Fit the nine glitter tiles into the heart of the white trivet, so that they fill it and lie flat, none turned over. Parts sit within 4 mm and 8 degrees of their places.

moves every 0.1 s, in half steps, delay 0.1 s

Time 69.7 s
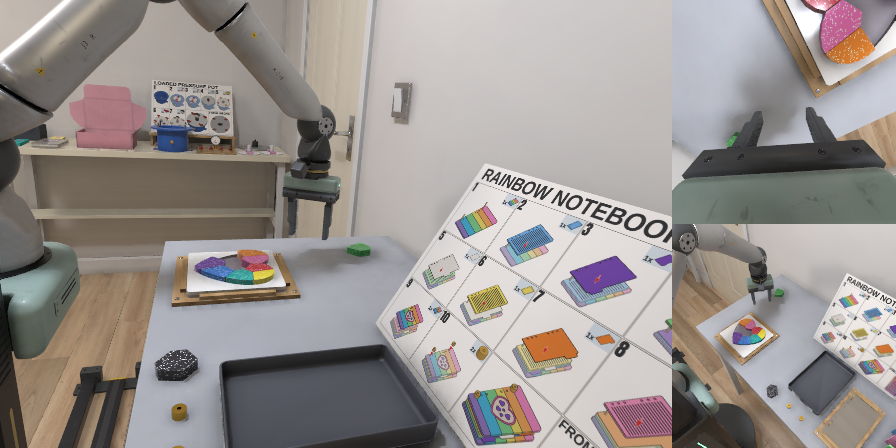C517 R496573469500600500405500533062e433463431

R592506552500576498500
R589508547500574500500
R581510544500568500500
R560512534500548498500
R536510521500528498500
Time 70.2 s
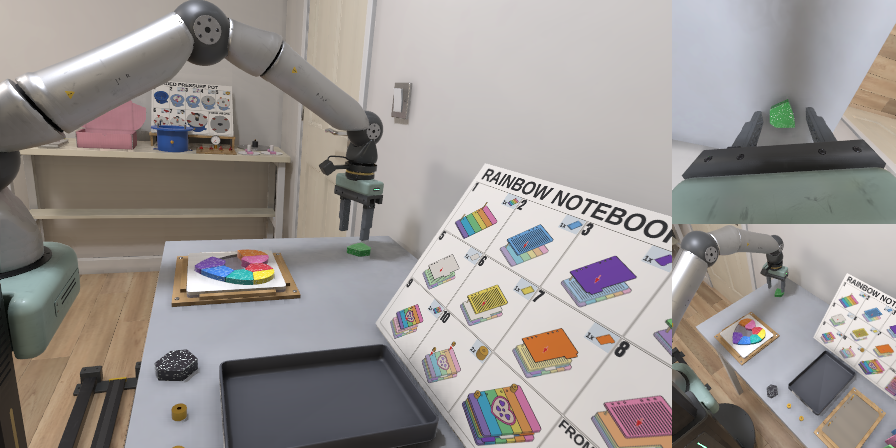C517 R518576482499600499444500583062e444483444

R517504508502514498500
hold
hold
hold
R498512498500502500500
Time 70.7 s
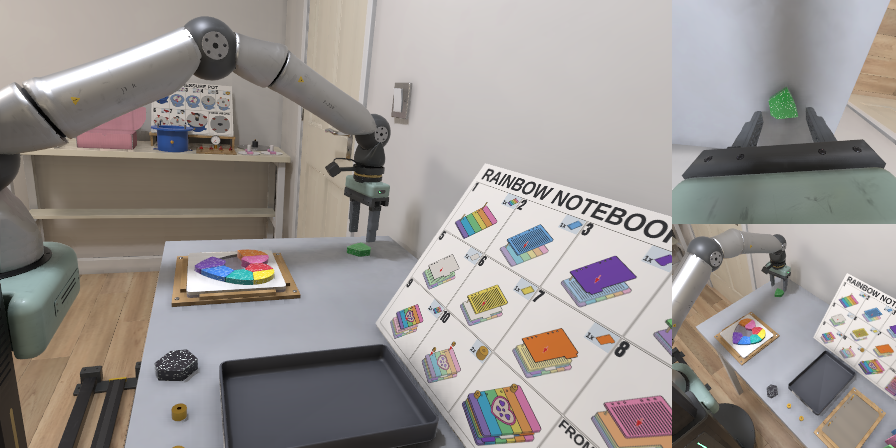C517 R520576483500600500449500586062e445486444

R498522498
R500528498
R500528500500500500495
R500522500
R500514500
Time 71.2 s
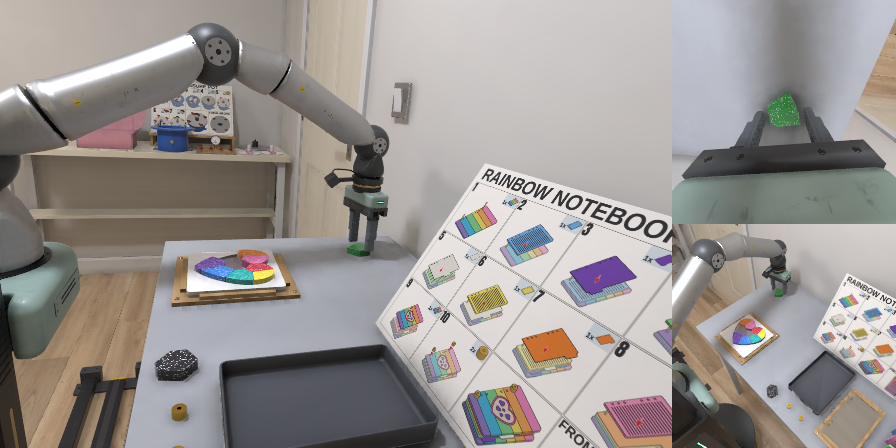C517 R520582483500600500450500586057e446488445

hold
R500502500
R500500500500500500483
hold
hold
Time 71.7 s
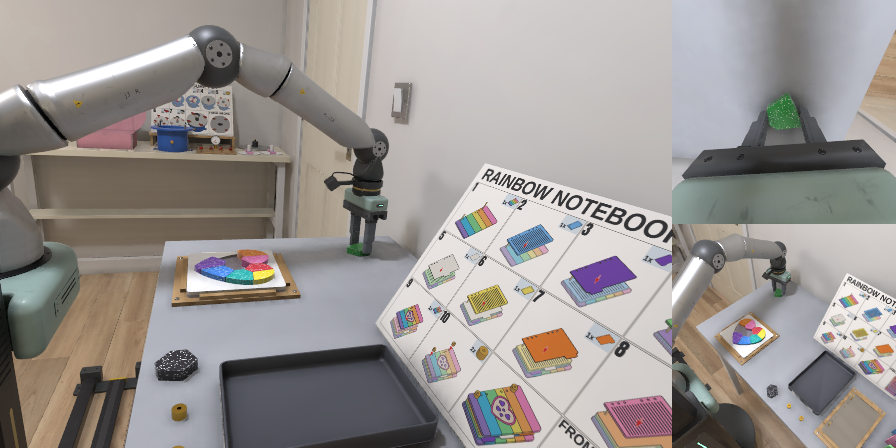C517 R520584483500600500450500586044e446489445

hold
R500500500500500500493
R500500500500500500504
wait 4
R500494500
R500484500e499490492
R498472500e497486492
R498464498e493482493
R489462495
R473466487
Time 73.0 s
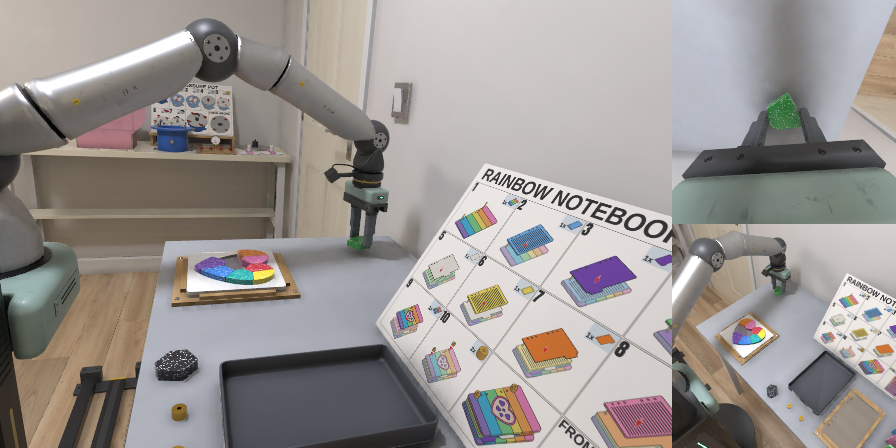C517 R520577482500600500450500586044e444484443

R449472473
R426480461
R413488453498498500500
R409494450
R408496448
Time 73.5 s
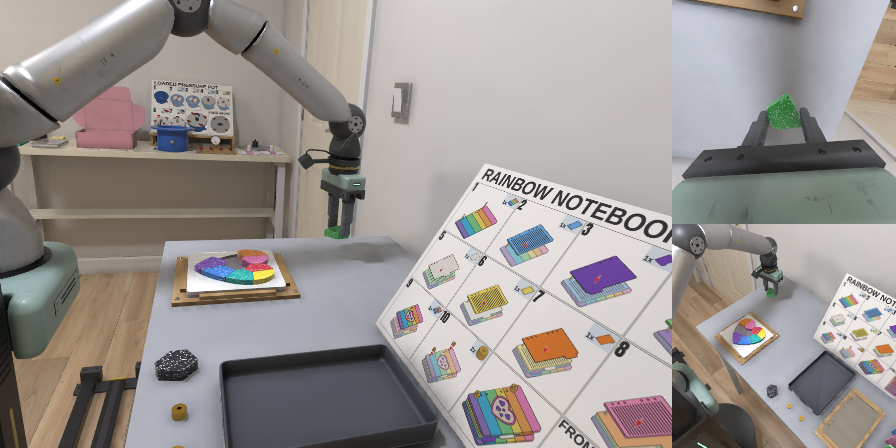C517 R504572474501600500449500586044e434467438

R408496448500500502500
R408498450
R408502450500498502500
R406504450
R408504450
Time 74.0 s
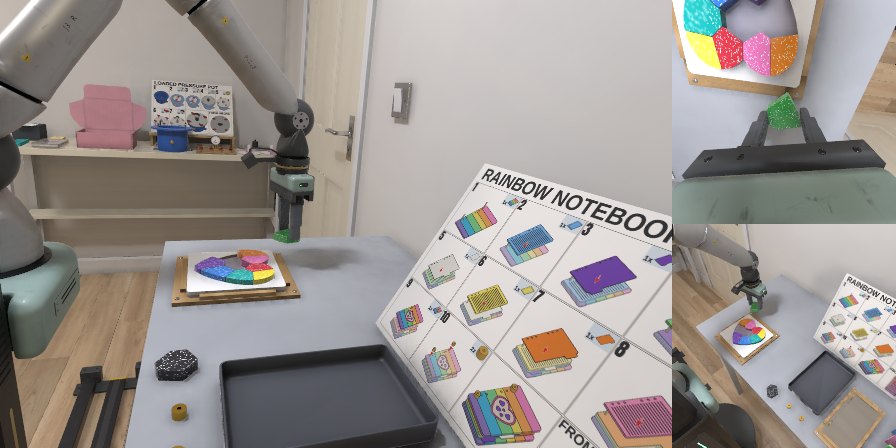C517 R475571458500600500448500586044e415449428

R413504453
R421506456
R441508468
R464508481
R485512492
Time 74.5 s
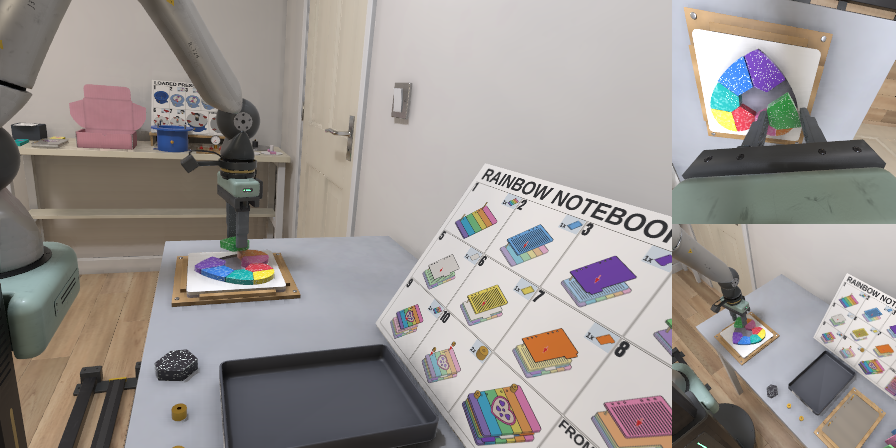C517 R455573447500600500448500586044e405443422

R496514498500498500500
R502510500
hold
hold
R500500500
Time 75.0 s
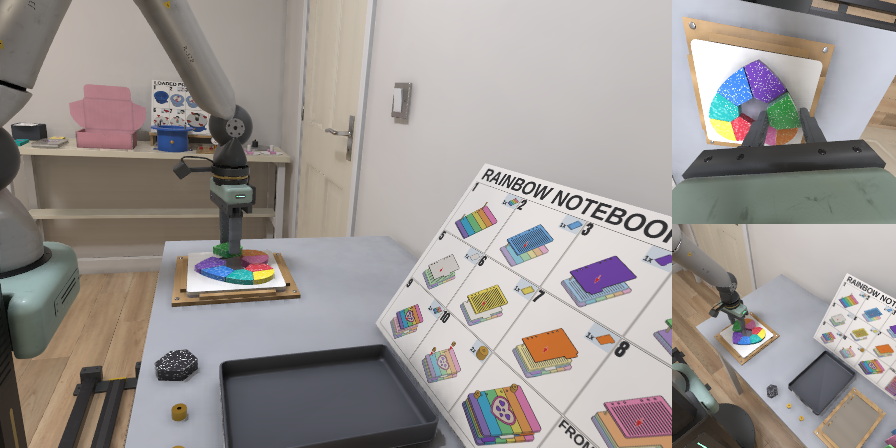C517 R454575446500600500447500585044e406444422

R500502500
R500504500500502500500
R500508500
R500510500
R502508498
R504508497
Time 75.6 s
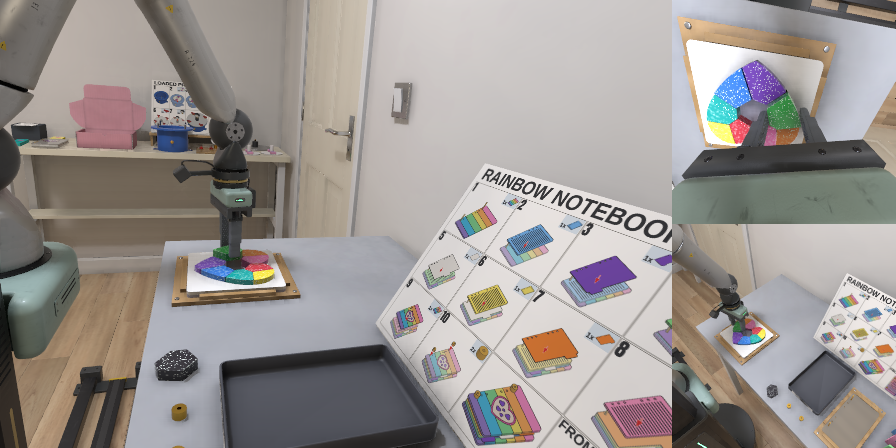C517 R454577446500600500448500586044e408444423

R502508496
R502510498
R500510500
R500508502
R498506504
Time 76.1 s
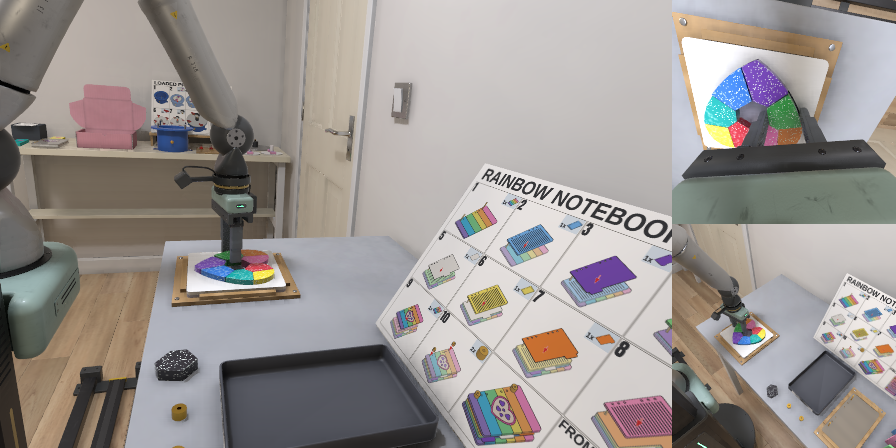C517 R454580446500600500448500586044e410446424

hold
R500500500
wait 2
R500500500500500500510
R500500500500500500505
hold
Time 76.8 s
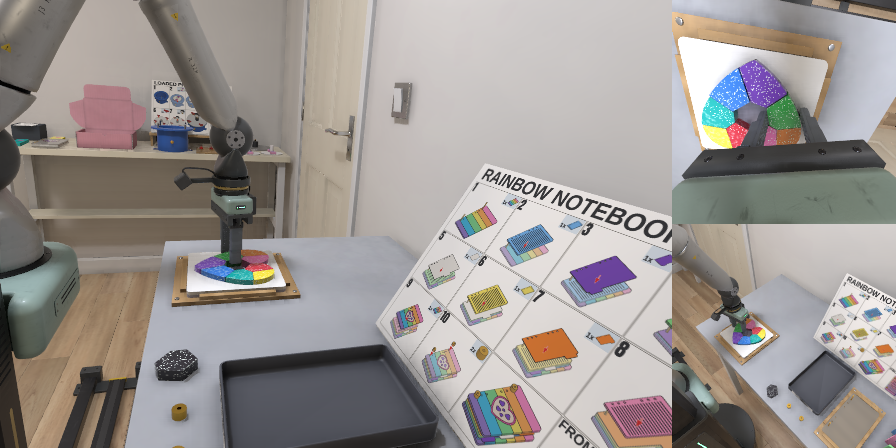C517 R454580446500600500448500586054e410446425

hold
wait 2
R500494500
R500486500
R500476500
R500470498
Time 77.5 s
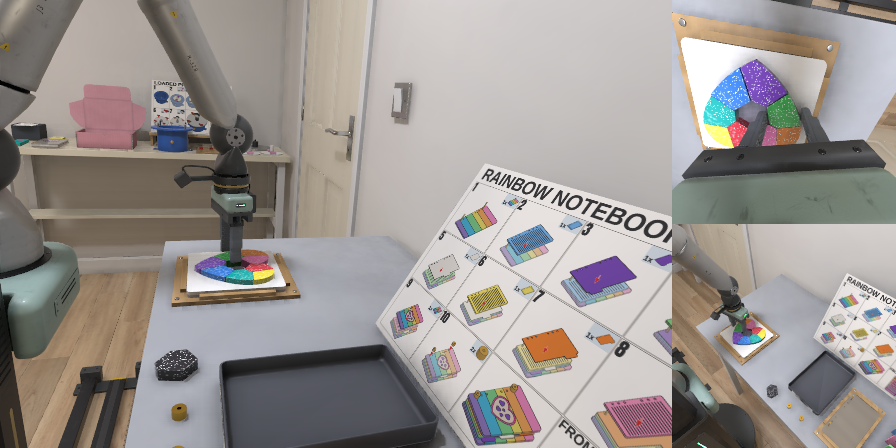C517 R454579446500600500448500586049e409445424

R500478488500506500500
R502488472500512500505
R503494446500522500500
R502496422500534500504e494492465
R503496410500540500500
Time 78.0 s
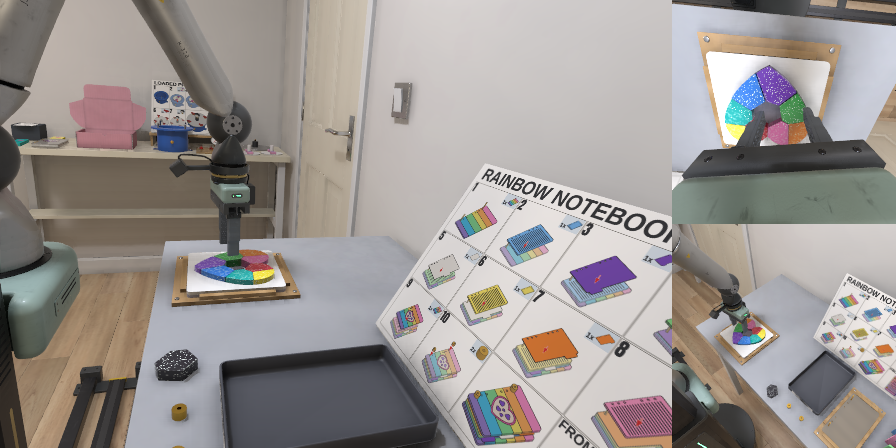C517 R455574439500600500457500590054e404442419

R504496404500542500504
R502498402500542500500
R502500402498542500500
R504500402498542502500
R504502402500542502500
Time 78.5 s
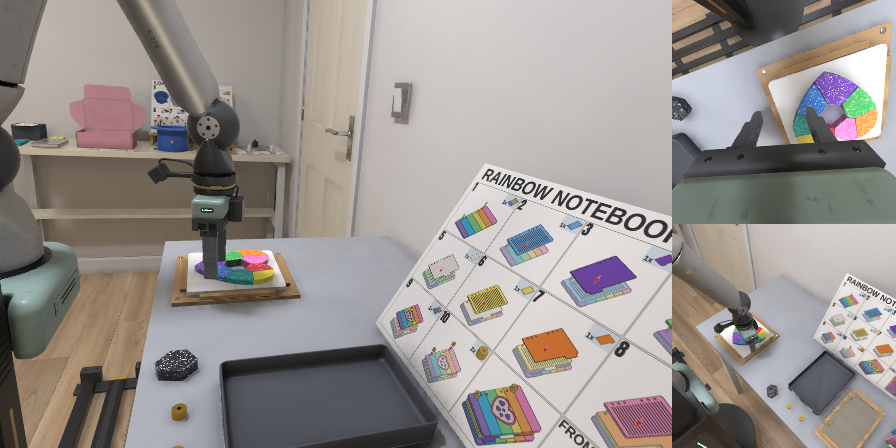C517 R456573410500600500500500600062e404440409

R504504402500544500500
R502504402498544500500
R504504402498542500500
R504506404500542500500
R504508406500540500500
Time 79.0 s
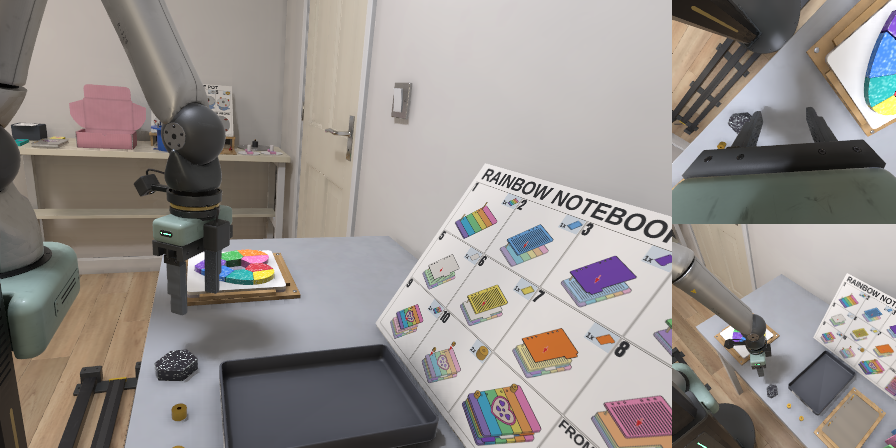C517 R457574382500600500541500591062e409442402

R503508416498536500500
R502508438498526500500
R501508462500516500500
R502504482500508500500
hold
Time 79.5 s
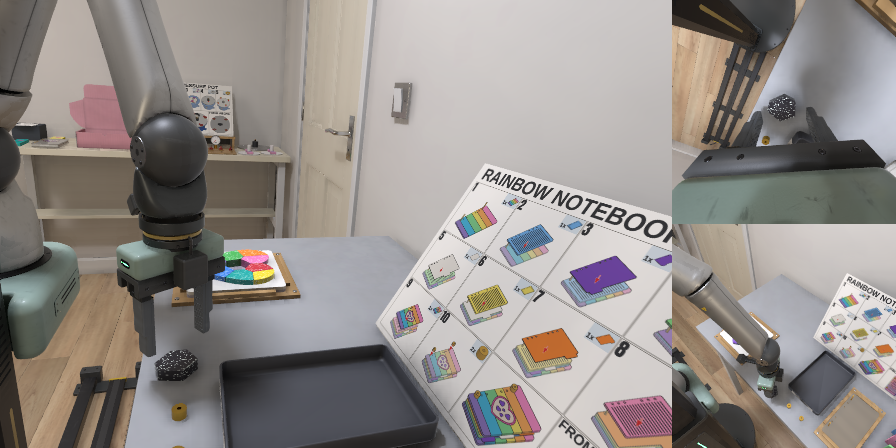C517 R457576365500600501563500578062e415445398

hold
R498508502500506500500
R496518501500512500500
R498526500
R500528500500502500495e518510486
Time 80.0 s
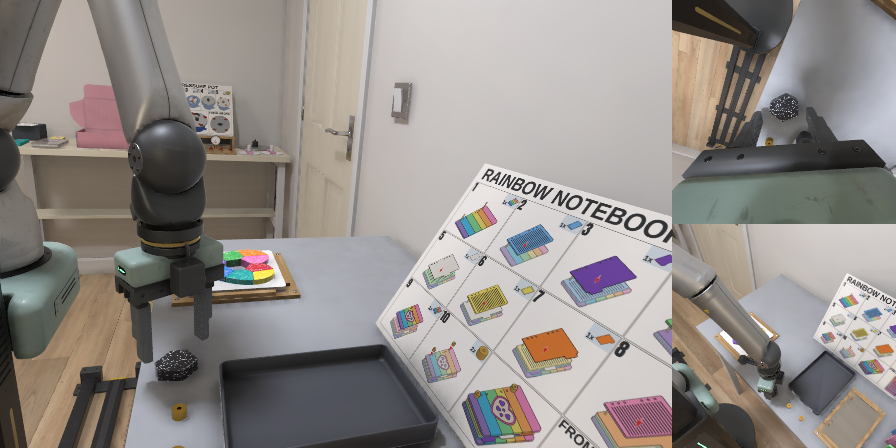C517 R457579365500600500567500574062e418446397

R500522500
R500512500
hold
R500502500
R500500500500500500484
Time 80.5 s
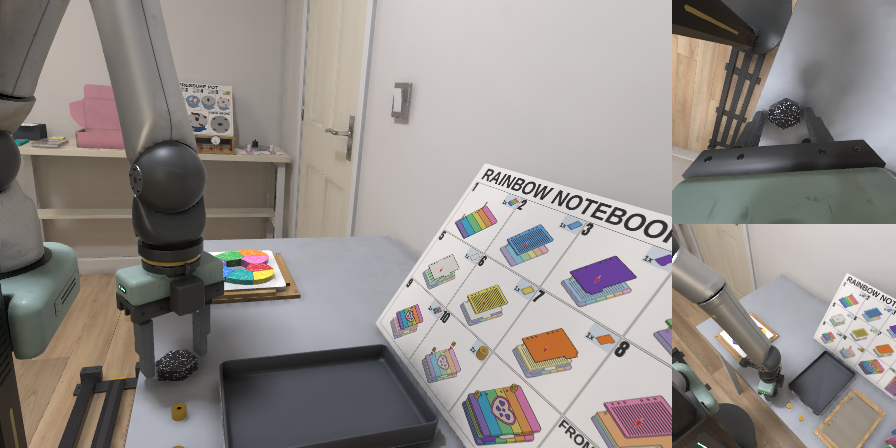C517 R457583365500600500567500574057e420448395

R500500500
hold
hold
R500500500500500500493
R500500500500500500504
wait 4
R500492500
R500484500
R500474500
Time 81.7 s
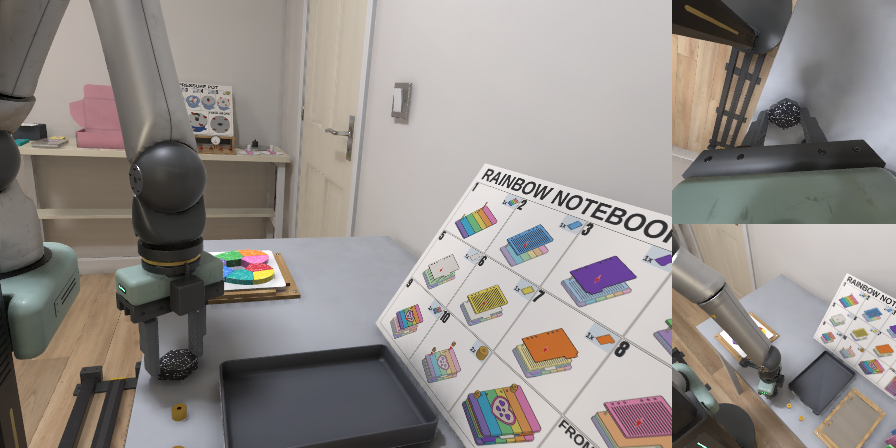C517 R457582365500600500567500574046e418447396

R500466502
R500462512500494500500
R502464529500484500500
R503474555500472500500
R502484577500460500500
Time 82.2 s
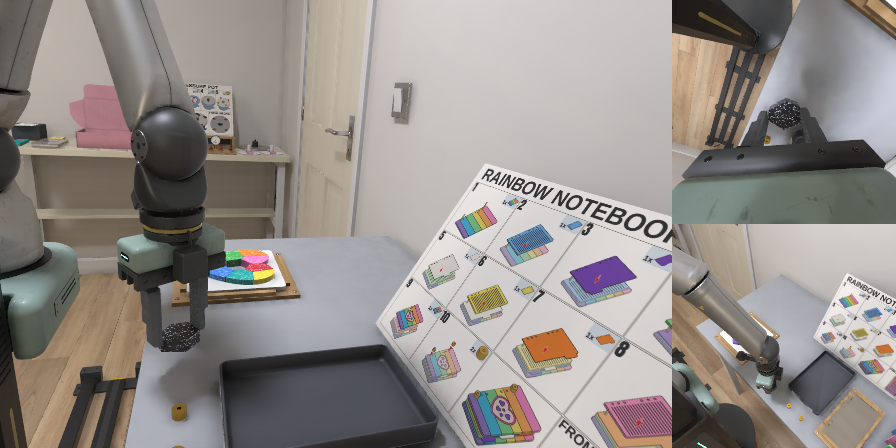C517 R457573370500600500560500580046e409442400

R503490591500452500500
R504494597500448500500
R506496599500448500500
R505498601500448500500
R504500599502448500500
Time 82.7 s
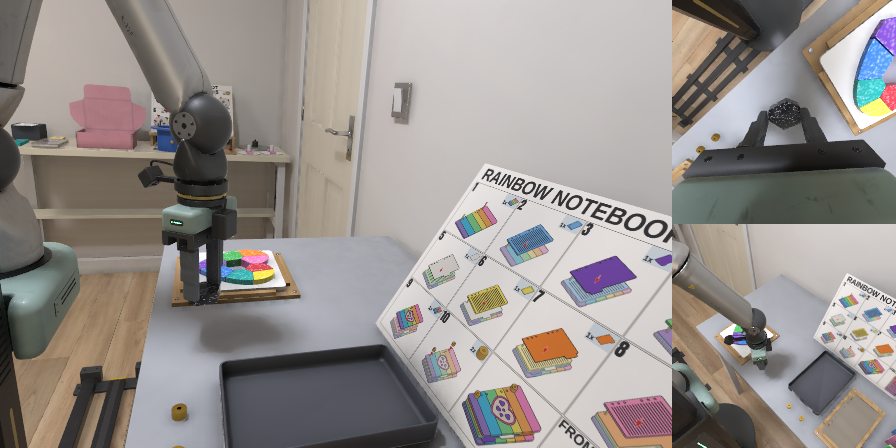C517 R458570396500600499517501599046e403440407

R504502599502448500500
R504502599500450500500
R504504599500450500500
R504506593502450500500
R505508585502454500500
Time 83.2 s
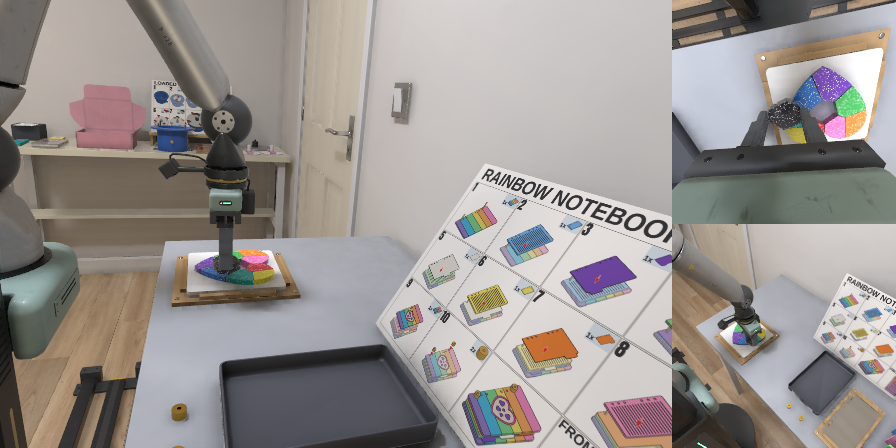C517 R459571424500600499468500595046e405442415

R504508561500468500500
R501508536500482500500
R500510516502492500500
R500514504
R500510498
